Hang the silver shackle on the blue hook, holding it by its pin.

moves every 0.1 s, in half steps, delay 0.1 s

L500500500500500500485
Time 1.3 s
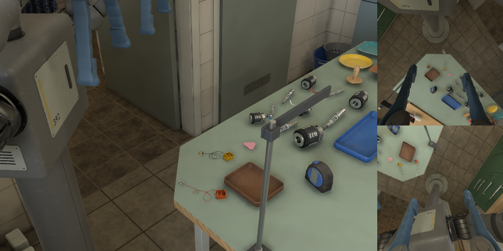C535 R463570395500600500479500402124e438541324 L478578464500600500521500598124e474543543

L503514497500502500500
L504536491498504500470
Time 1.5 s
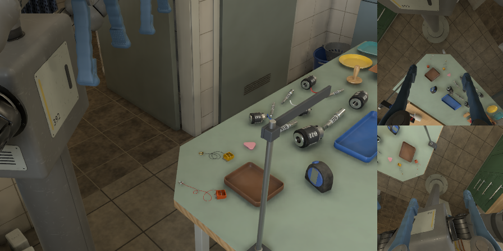C535 R463570395500600500479500402124e438541324 L478579464500600500521500598124e474543543

L511572482499510498500
L516604475497514495460
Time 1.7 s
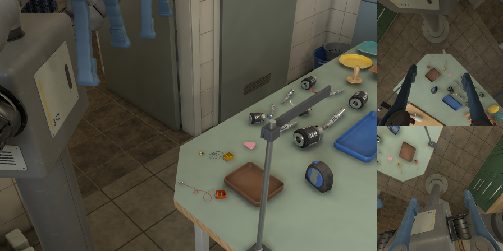C535 R463570395500600500479500402124e438541324 L479582464500600500522500597117e475544542

L520626470497518495473
L520636468497518495479
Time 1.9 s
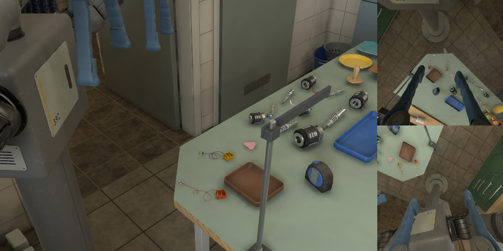C535 R463570395500600500479500402124e438541324 L480591461502600499526500596080e478548542

L519640465497518495500
L519640465495518495484
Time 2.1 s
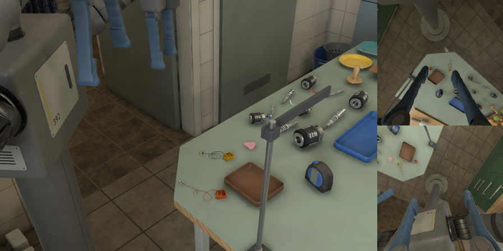C535 R463570395500600500479500402124e438541324 L482605458503600498533500595063e485557541

L519642465495520495500
L521640466495520495484
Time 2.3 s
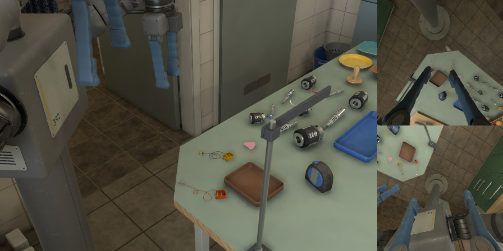C535 R463570395500600500479500402124e438541324 L483614456504600498536501593048e487561540

L521642466497520495500
L519640465497518495483e536586478
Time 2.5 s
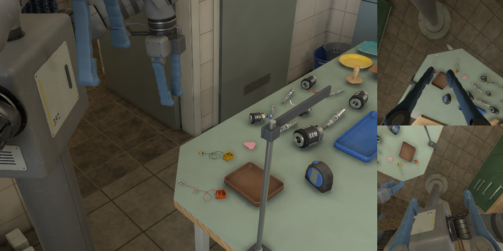C535 R463570395500600500479500402124e438541324 L485626453505600496542501591033e490567538

L518642467497518495500
L517642471496518493500
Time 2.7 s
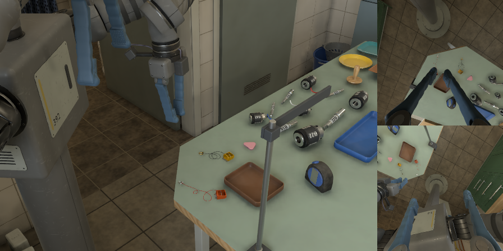C535 R463570395500600500479500402124e438541324 L487638450506600496547501589018e494574536

L517642473496520493500
L514642477496520493500
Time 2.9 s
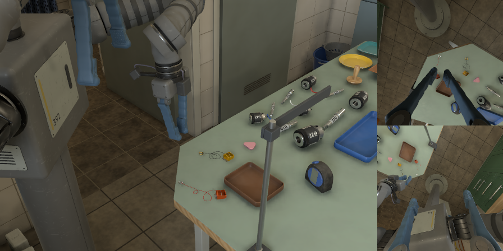C535 R463570395500600500479500402124e438541324 L488650448507600494551501586018e496581534

L512634482498518493500
L509618488498516493500
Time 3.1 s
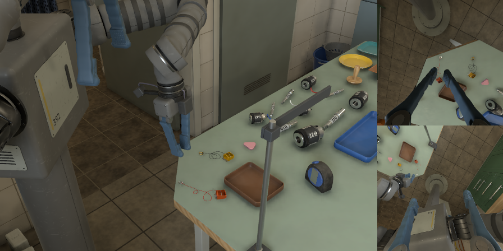C535 R463570395500600500479500402124e438541324 L489662446509599493556501583018e498587532

L506594493497512495500e504560493
L503570497499508496500e502548499
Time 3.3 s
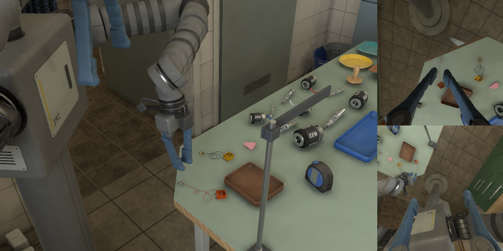C535 R463570395500600500479500402124e438541324 L490671444510599492560500580018e499593531

L502546499499506498500
hold
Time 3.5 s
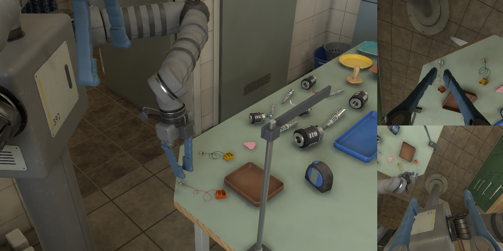C535 R463570395500600500479500402124e438541324 L490677444511599492562500579018e499598531

L500510500
hold
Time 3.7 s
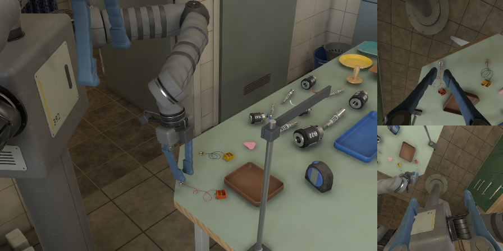C535 R463570395500600500479500402124e438541324 L490679444511599491562500578018e499600531

hold
L500502500
L500512500
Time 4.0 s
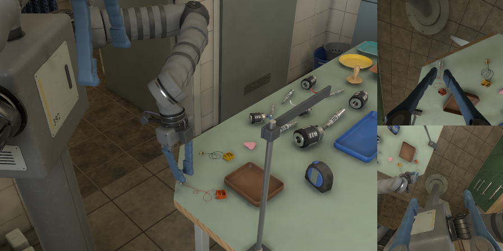C535 R463570395500600500479500402124e438541324 L490679444511599491562500578018e499600531

L498524500
L498530500500502500500
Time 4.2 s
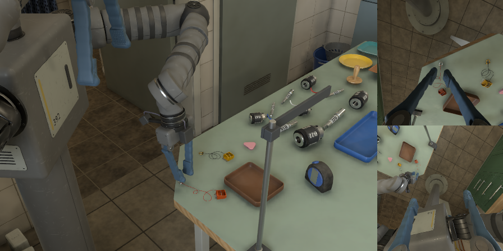C535 R463570395500600500479500402124e438541324 L490680444511599491562500578018e499600531

L498532501
L498528501
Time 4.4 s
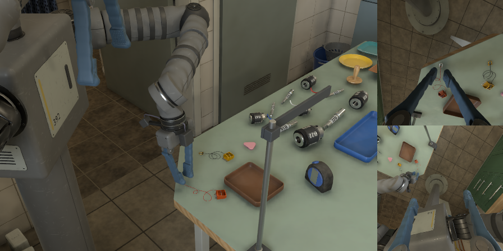C535 R463570395500600500479500402124e438541324 L490682444511599491563500578018e499602530

L498522500
L500518500
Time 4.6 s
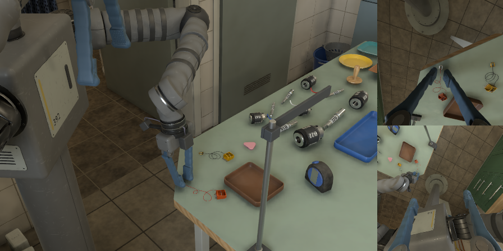C535 R463570395500600500479500402124e438541324 L490685444511599491563500578018e499603530

L500514500
L500510500
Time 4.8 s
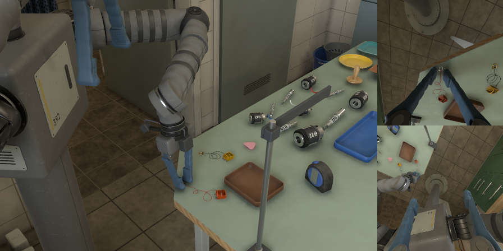C535 R463570395500600500479500402124e438541324 L490686444511599491563500578018e499604530

L500512500
L500512500500500500491
hold
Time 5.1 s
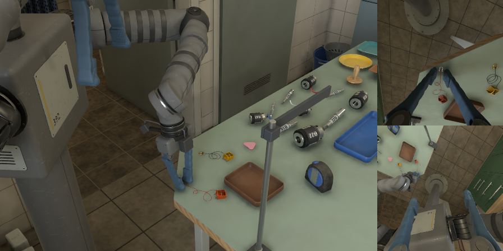C535 R463570395500600500479500402124e438541324 L490686444511599491563500578018e499604530

hold
hold
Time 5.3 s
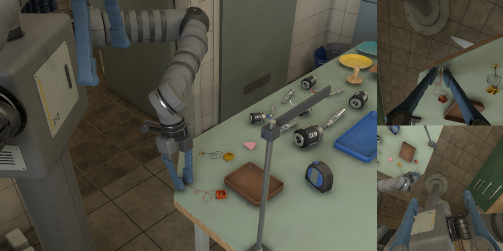C535 R463570395500600500479500402124e438541324 L490686444511599491563500578013e499604530

L500510500
L500510500500500500497
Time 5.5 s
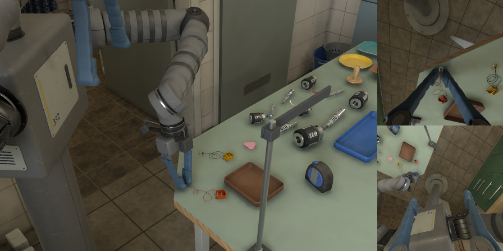C535 R463570395500600500479500402124e438541324 L490686444511599491563500577008e499604530

hold
hold
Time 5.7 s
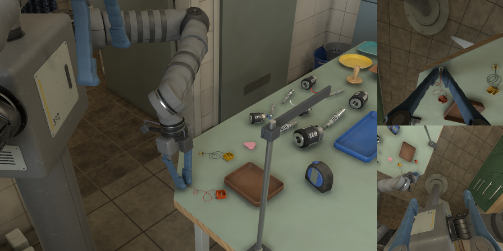C535 R463570395500600500479500402124e438541324 L490686444511599491563500577008e499604530

L500506500
L500498500
L500486500
L500470500
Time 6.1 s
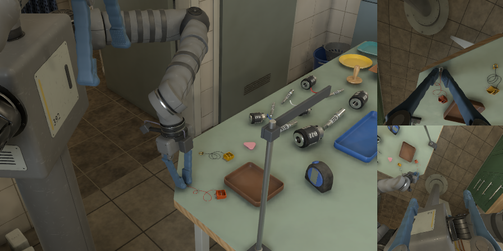C535 R463570395500600500479500402124e438541324 L490686444511599491563500577008e499604530

L500464500
L500474500
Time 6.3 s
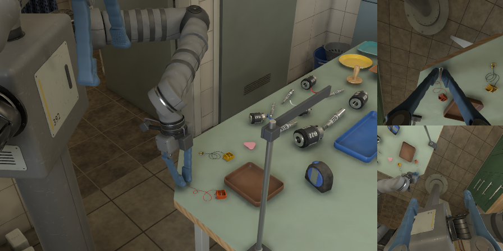C535 R463570395500600500479500402124e438541324 L490684444511599491563500577008e499603530

hold
hold
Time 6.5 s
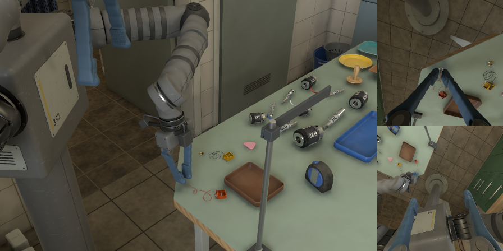C535 R463570395500600500479500402124e438541324 L490682444511599491563500577008e499601530

hold
hold
L507488498501492502500
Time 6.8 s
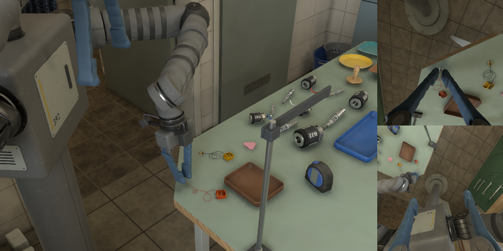C535 R463570395500600500479500402124e438541324 L490681444511599491563500577008e499601530

L512474495501484506500
L518462492502470511500
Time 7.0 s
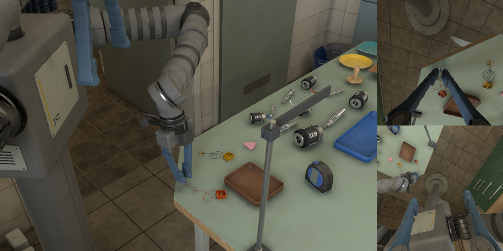C535 R463570395500600500479500402124e438541324 L490681444511599492562500579008e499601530

L522456493503462513500
L525452492503456515500
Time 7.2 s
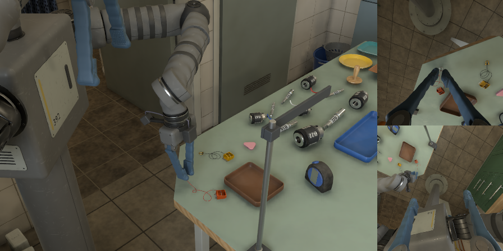C535 R463570395500600500479500402124e438541324 L492677443508599493554502584008e499599530

L525448492502454517500
L525446492502454517500e501494494
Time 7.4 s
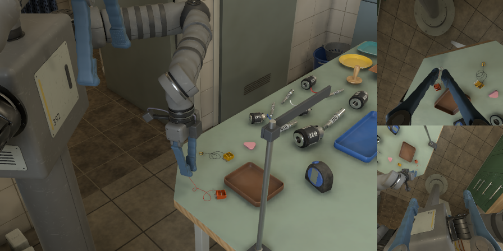C535 R463570395500600500479500402124e438541324 L494672443503600495540503592008e499597529

L525446492500454516500e501494496
L525446492500452518500
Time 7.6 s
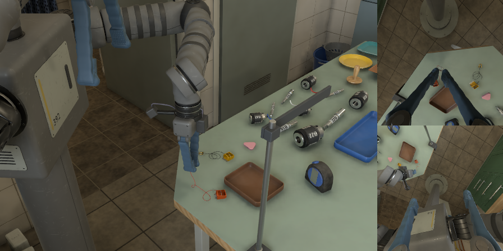C535 R463570395500600500479500402124e438541324 L496669442500600495531504595008e499597528

L525446492500452518500
L525444492498452518500
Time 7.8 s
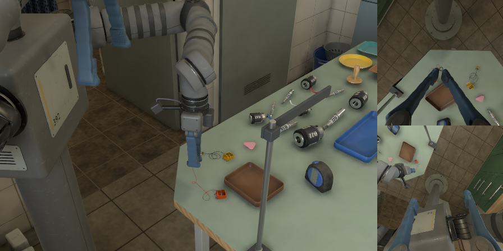C535 R463570395500600500479500402124e438541324 L498664441496600495517506598008e500597528

L523446491498454518500
L523446491496454517500
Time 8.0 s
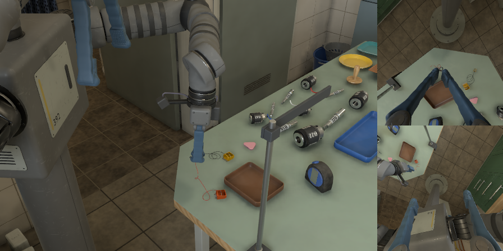C535 R463570395500600500479500402124e438541324 L500660440491599494503507600008e500595528

L525446492496454517500
L525446492496454517500
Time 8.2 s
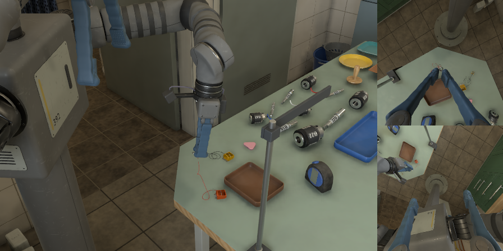C535 R463570395500600500479500402124e438541324 L502655440487599491489508599008e499595528

L523444491496454517500
L523446489494454515500
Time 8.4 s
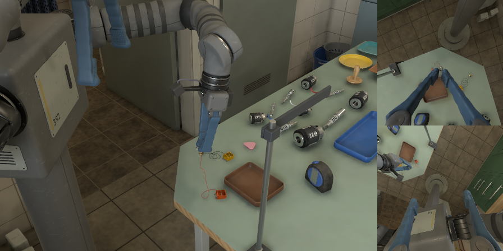C535 R463570395500600500479500402124e438541324 L504650439484598488476508597008e499594529

L523446489492454515500
L523446489492454515500
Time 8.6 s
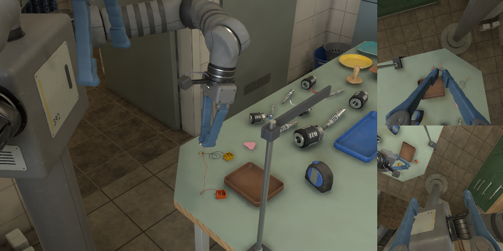C535 R463570395500600500479500402124e438541324 L506646438481597484463508592008e499594529

L523446491492452515500
L521444491490452514500e497510512
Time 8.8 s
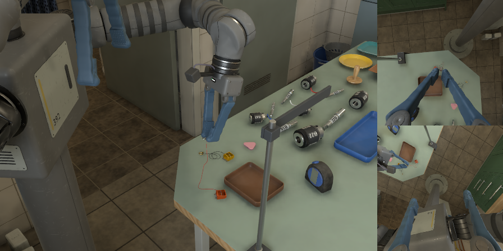C535 R463570395500600500479500402124e438541324 L508641437479596479450508586008e499593530

L521446491490454514500
L523446491488454514500
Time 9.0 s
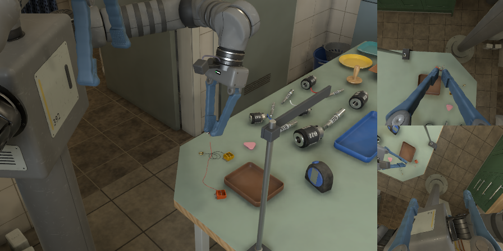C535 R463570395500600500479500402124e438541324 L509637436479594474438508578008e499594531

L523446489488454514500
L521444489489452512500
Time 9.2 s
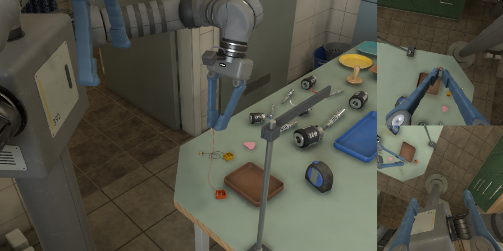C535 R463570395500600500479500402124e438541324 L511632436479592468428507569008e498595532

L519444488489452512500
L519444488489452510500
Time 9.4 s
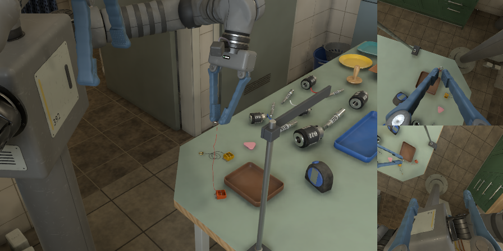C535 R463570395500600500479500402124e438541324 L513627435480591463419506558008e498595533

L520444486487454509500
L518444484487454509500
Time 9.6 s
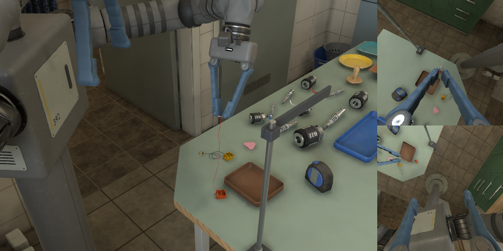C535 R463570395500600500479500402124e438541324 L515623434483589458412505546008e498595534

L515444481486454507500
L511444478486452507500
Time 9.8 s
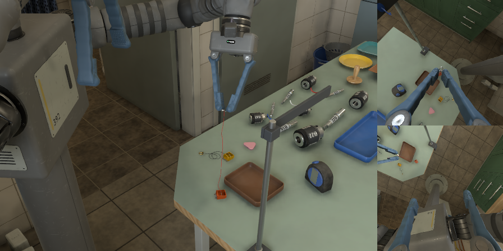C535 R463570395500600500479500402124e438541324 L516618432487587452406504534008e498595535

L510446474486452505500
L512454468486452505500
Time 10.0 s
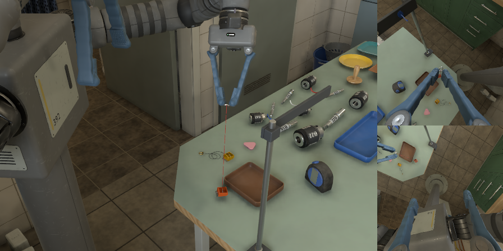C535 R463570395500600500479500402124e438541324 L517613430492585448402504521008e497595535

L514464460487454503500
L517470455487452503500
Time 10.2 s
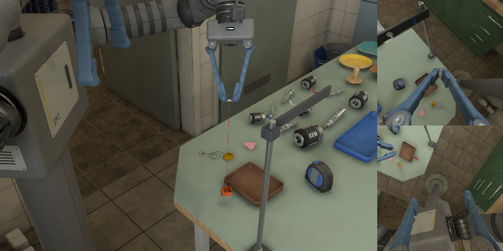C535 R463570395500600500479500402124e438541324 L518610428499583444400503507008e497595535

L520476449487452501500e509510471
L523478448487452501500
